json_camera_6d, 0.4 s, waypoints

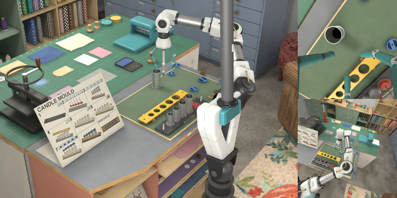R 79 -160 2539, 1 84 54, 86 27 -43, 66, tips 0 -39 199, 34 20 199, -34 20 199. Base. Camera 2275, 1 -83 -55
{"arm": {"position": [0.079, -0.160, 2.539], "rotation": [0.506, -0.466, 0.726, 0.863, 0.266, -0.430], "gripper": 0.066, "thumb": [0.000, -0.039, 0.199], "index": [0.034, 0.020, 0.199], "middle": [-0.034, 0.020, 0.199]}, "base": [0.000, 0.000, 0.000]}

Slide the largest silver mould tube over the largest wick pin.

{"arm": {"position": [0.043, -0.183, 2.596], "rotation": [0.506, -0.474, 0.721, 0.863, 0.279, -0.422], "gripper": 0.066, "thumb": [0.000, -0.040, 0.199], "index": [0.034, 0.020, 0.199], "middle": [-0.033, 0.019, 0.199]}, "base": [0.000, 0.000, 0.000]}
